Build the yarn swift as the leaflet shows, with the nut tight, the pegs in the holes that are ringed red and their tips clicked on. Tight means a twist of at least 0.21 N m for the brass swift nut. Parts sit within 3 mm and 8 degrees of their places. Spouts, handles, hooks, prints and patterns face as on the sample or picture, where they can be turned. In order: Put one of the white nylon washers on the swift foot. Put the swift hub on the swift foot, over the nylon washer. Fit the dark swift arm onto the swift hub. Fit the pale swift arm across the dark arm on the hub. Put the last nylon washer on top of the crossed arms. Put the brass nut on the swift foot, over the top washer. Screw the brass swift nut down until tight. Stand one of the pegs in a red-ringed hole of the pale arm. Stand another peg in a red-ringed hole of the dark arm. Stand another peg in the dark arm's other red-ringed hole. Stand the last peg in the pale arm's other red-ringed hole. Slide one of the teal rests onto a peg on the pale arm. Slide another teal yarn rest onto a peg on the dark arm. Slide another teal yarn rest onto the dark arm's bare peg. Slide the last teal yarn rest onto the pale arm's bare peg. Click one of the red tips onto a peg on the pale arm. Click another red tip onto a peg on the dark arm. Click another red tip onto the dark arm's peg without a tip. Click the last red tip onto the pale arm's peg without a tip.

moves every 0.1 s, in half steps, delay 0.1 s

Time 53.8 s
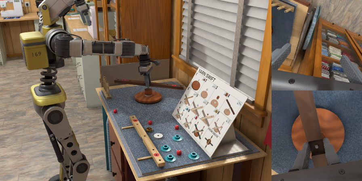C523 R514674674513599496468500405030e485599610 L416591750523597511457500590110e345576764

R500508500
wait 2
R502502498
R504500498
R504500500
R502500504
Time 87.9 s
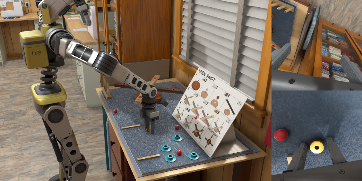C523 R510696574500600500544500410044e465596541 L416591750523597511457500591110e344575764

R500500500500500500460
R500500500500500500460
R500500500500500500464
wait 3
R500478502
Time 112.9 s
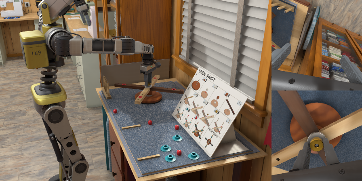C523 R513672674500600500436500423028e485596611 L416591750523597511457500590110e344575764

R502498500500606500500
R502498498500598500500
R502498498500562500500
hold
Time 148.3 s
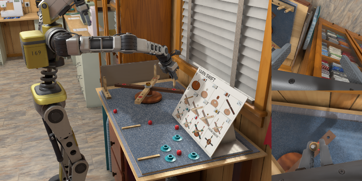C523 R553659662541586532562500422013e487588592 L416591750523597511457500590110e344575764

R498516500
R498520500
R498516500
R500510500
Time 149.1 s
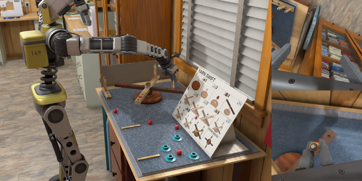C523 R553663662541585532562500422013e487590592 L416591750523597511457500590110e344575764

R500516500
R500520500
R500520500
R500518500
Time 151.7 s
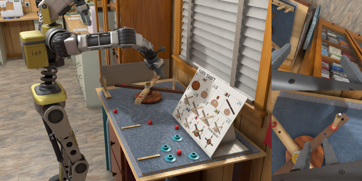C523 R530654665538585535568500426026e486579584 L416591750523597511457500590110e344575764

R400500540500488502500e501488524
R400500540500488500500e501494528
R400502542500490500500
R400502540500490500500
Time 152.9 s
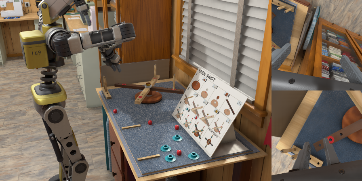C523 R464655692529586543583500445029e484578613 L416592750523597511457500590110e344575764

R421508531500492502500
R449520520500494502500
R474530511
R492524504
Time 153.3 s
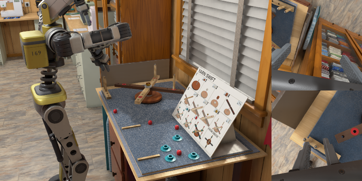C523 R447657698526586545587500450029e479581626 L416591750523597511457500590110e344575764

hold
hold
R500500498
R500502498
R500516500
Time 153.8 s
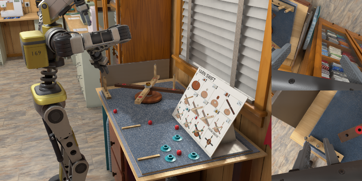C523 R446660699525586545587500450029e479584627 L416591750523597511457500590110e344575764

R498534502e495516512
R496548502
R498554502
R500558500
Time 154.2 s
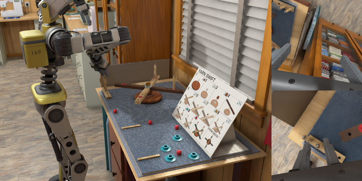C523 R446666699526586545587500450029e478587629 L416591750523597511457500590110e344575764

R500558500
R500552500
R500542500e492526508
R500524498
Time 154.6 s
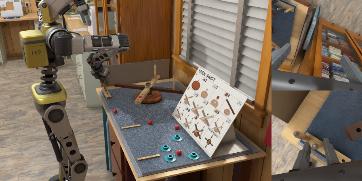C523 R446679699525586545587500450029e477597630 L416592750523597511457500590110e344575764

R500506500
hold
R500500500500500500471
hold
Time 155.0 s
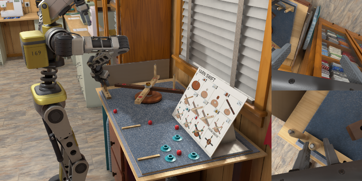C523 R446682699525586545587500450029e476598631 L416591750523597511457500591110e344575764

hold
hold
hold
hold
R500482500
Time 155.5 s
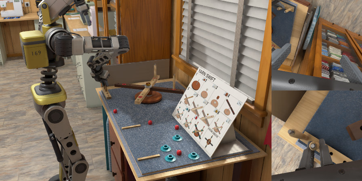C523 R446682699526586545587500450013e476598631 L416591750523597511457500591110e344575764

R500464500
R500446500
R502436500
R516436495e511448484 Le500500500
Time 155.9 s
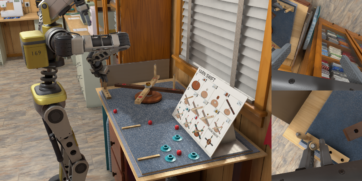C523 R446673699525586545587500450013e477594630 L416591750523597511457500590110e344575764

R533444487500502500500e515450469
R557458478500504500500e520456453
R575468471500506500500
R587472466500506500500
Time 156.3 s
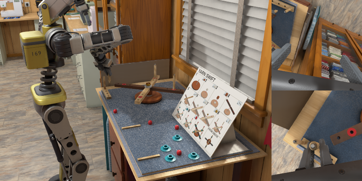C523 R455662695527586544586500448013e481583623 L416591750523597511457500591110e344576764

R585476466500506500500
R577480471500506500500
R565486475
R541502484498502498500
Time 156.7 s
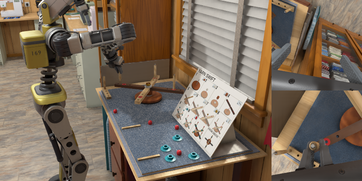C523 R472657689528586543583501445013e485578608 L416592750523597511457500591110e344575764

R520516491e502504494
R506516498500502500500e500504502
R502506500
hold
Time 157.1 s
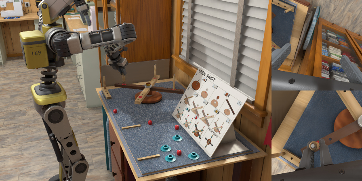C523 R476659687529586543583500444013e486578605 L416592750523597511457500590110e344575764

hold
R500508504
R500516506
R500518504
R500516502
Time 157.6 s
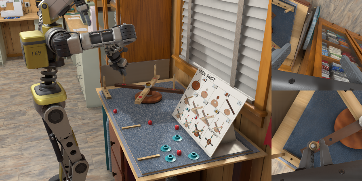C523 R477661688529586543583500444013e486579606 L416591750523597511457500590110e344575764

R500510500
R500504500
hold
hold
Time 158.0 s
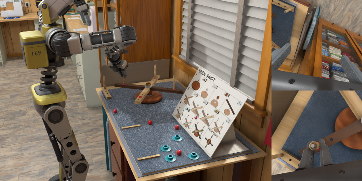C523 R477663688529586543583500444013e486581606 L416591750523597511457500591110e344575764

R500508500
R500516500
R500518500
R500518500
R500514500
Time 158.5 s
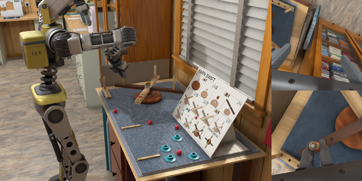C523 R477665688529586543583500444013e486583606 L416591750523597511457500590110e344575764

hold
hold
R500502500
R500498500500500500513
hold
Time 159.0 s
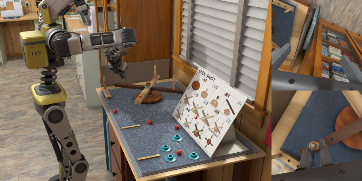C523 R476666688529586543583500444013e486584606 L416592750523597511457500590110e344575764

hold
R500498500
hold
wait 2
R494482492
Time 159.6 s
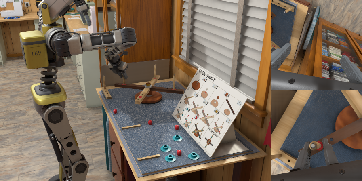C523 R476665688529586543583500444026e486583606 L416591750523597511457500590110e344575764

R487462483e499468486
R485450477e499458478
R481452475e497462478
R477470485
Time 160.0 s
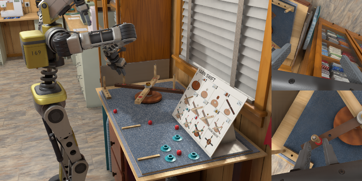C523 R474657684529585543583500444026e486578603 L416591750523597511457500591110e344575764

R470488499500498500500
R446498508502494500500
R425500515502494498500
R415502528504492498500e485512571
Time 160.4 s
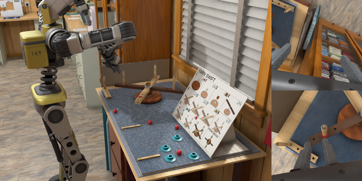C523 R465654684528585544584500446026e485576604 L416591750523597511457500590110e344575764

R414502544504492498503
R431502565504492498500
R449502580504492498500
R465504582504492498500e469512569
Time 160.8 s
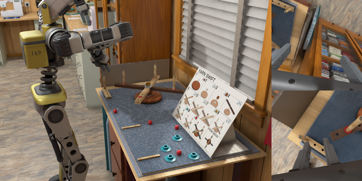C523 R448655695527583548587500451029e481579621 L416591750523597511457500590110e344575764

R475508571504494500500e472510555
R486520547502496500500
R495530522
R500522506
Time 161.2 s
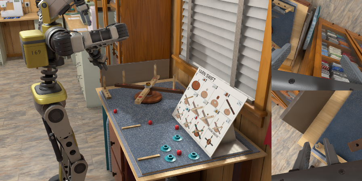C523 R443658708526582550589500454029e476582633 L416592750523597511457500590110e344575764

hold
R500500500
hold
R500502500 Le506506500
R500516500
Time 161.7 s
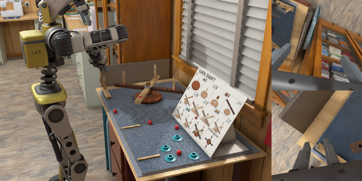C523 R443660708526582551589500454029e475585634 L416592750523597511457500590110e344575764

R498532502
R496546502
R498556502
R498560502
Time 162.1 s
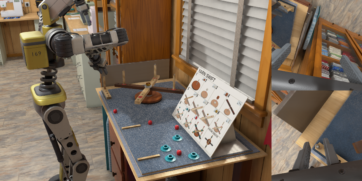C523 R443666709526582551589500454029e475590635 L416591750523597511457500590110e345576764

R498558500e490538508
R500552500e492530506
R502542500e494528502
R500524500e496516502
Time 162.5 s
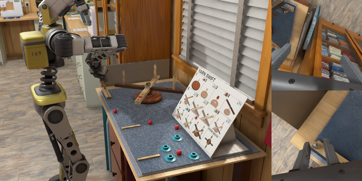C523 R443678709526582551589500454029e473598636 L416592750523597511457500590110e345576764

R500508500
hold
R500498500500500500471
hold
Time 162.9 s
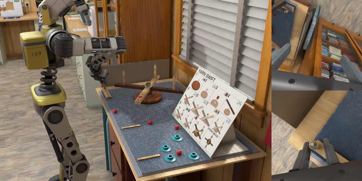C523 R443682709526582551589500454029e472600636 L416591750523597511457500590110e345576764

R500500498
hold
hold
R500500500
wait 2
R500480500
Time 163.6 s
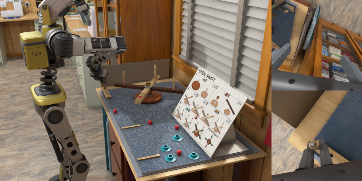C523 R443681709526582551589500454013e473600636 L416591750523597511457500590110e345576764

R500462500
R504458492
R509464480
R522472455500504500500e526470463
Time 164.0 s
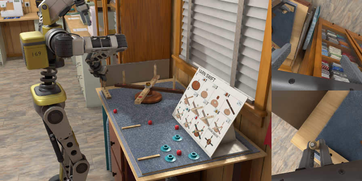C523 R443675708526582551589500454013e474596635 L416591750523597511457500590110e345576764

R533480427500506500500e534470445
R540482410500506500500e539472426
R544482404500506500500e538478410
R548482402500508500500e532478405
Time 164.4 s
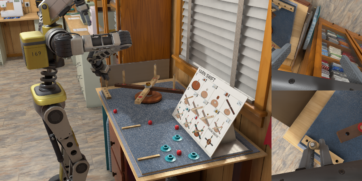C523 R449670694528582550587500451013e481590623 L416592750523597511457500591110e345576764

R550480404500508500500e526468399
R556480408500508500500e517472389
R560482411500506500500e508496368
R568480415498506500500e496512350
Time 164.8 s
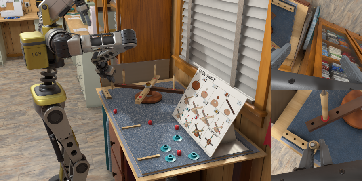C523 R460666673530582549585501447013e487585601 L416592750523597511457500590110e345576764

R573482419498508500500e480522349
R579480425500508500500e464518355
R585480428500508498500
R589480432500508498500e454490402
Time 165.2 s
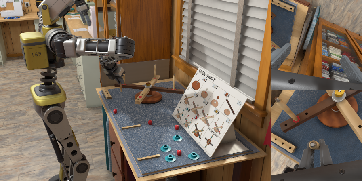C523 R476661656532582547582501442013e483588568 L416592750523597511457500591110e345576764

R587482436500506500500e452496416 Le498496498
R582484440500506500500
R572488449500506498500
R551502466
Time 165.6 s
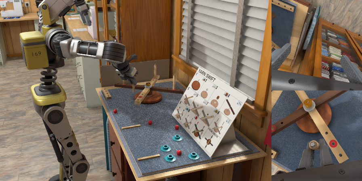C523 R494657642535582545579501438013e473586549 L416592750523597511457500590110e344576764

R525518481498502500500
R510518492
hold
hold
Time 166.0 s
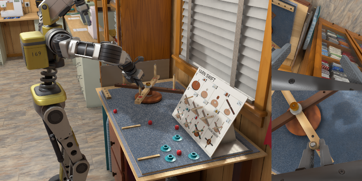C523 R502659636536582544578500437013e470587546 L416591750523597511457500590110e344575764

hold
R498508504
R496516504
R498518502
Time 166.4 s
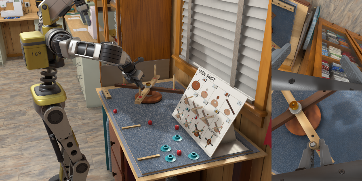C523 R501661637536582544578500437013e471587547 L416591750523597511457500590110e344575764

R500516502
hold
R500510500
hold
hold
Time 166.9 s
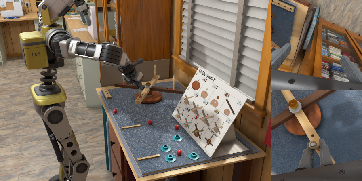C523 R501662637537582544578499437013e471588547 L415591750523597511457500591110e344575764

R500504500
R500498500
R500492500
R500488500
R500490500
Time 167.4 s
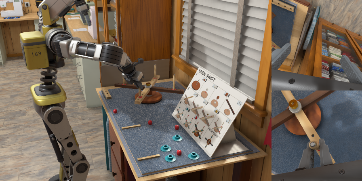C523 R501662637536582544578500437013e471588547 L416592750523597511457500590110e344576764

hold
hold
hold
R502506500
R502512500e504498506
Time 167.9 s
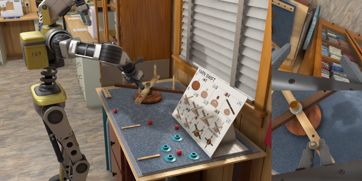C523 R501660637536582544578500437013e471588547 L416591750523597511457500590110e344575764

R502514500
R502512502
R500510500
hold
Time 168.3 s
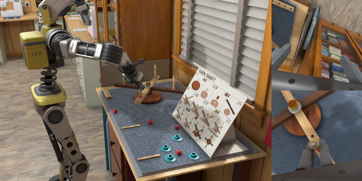C523 R502663637536582544578500437013e472588548 L416591750523597511457500590110e344575764

hold
R500508498
R500516498
R500520500
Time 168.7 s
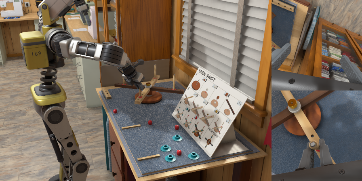C523 R502664637537582545578500437013e472588548 L416591750523597511457500590110e344575764

R500520498
R500516498
hold
hold
hold
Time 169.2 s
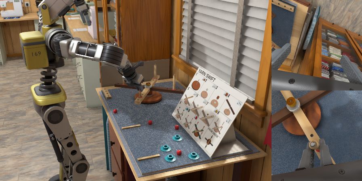C523 R502666637537582545578500437013e472589548 L415591750523597511457500590110e344575764

R500506498
R500502498500500502513
hold
hold
hold
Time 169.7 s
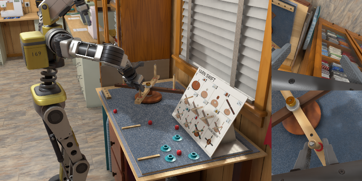C523 R501666637536582545578500437026e472589548 L416591750523597511457500590110e344575764

hold
hold
R492480490
R483462481
R479452475
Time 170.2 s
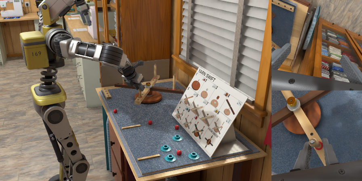C523 R500663636536582545578500437026e471589547 L416591750523597511457500590110e344575764

R481454473
R491474470
R504498464500502500500
R518514443502502498500
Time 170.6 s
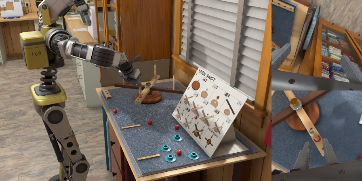C523 R498656629536582545578500437026e463588539 L416591750523597511457500591110e344575764

R525520421502502498500
R528522405502502498500
R528524403502502498500
R532526403502502498500
